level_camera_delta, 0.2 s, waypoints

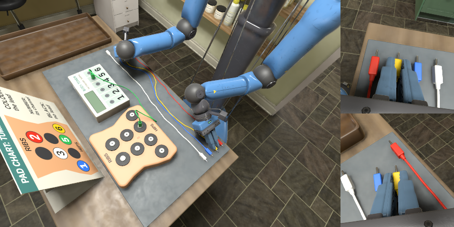R -157 656 774, -17 66 73, 97 0 23, 11. L 258 657 286, 46 66 -59, -78 -1 -63, 11. Base. Camera 686, 11 84 53, 99 -12 0

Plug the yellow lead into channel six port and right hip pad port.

R500485495492502504489 L490480510500500500489 B500500500
